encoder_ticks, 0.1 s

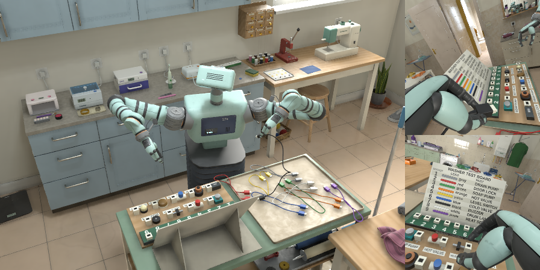R joints 92 122 -66 121 141 -58 47, 432 -327 247, 0 50 -86, 100 0 0, 15, tips 12 20 105, 13 59 106, 5 36 62. L joints 90 77 -33 109 140 -87 57, 450 137 327, -17 -39 -90, -79 60 -11, 6, tips 14 -26 104, 13 -51 105, 5 -38 53. Torso joints 185. Base. Camera 1895 -353 1320, -83 12 -55, 16 99 -2
3097,3433,1297,3425,3648,1383,2582,15,12,20,105,13,59,106,5,36,62,3066,2924,1676,3287,3641,1059,2698,6,14,-26,104,13,-51,105,5,-38,53,185,0,0,2048

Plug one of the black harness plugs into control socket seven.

3097,3432,1297,3424,3646,1383,2583,15,12,20,105,12,59,106,5,36,63,3076,3013,1723,3427,3645,1055,2706,0,15,-46,97,17,-31,97,5,-38,53,185,0,0,2048
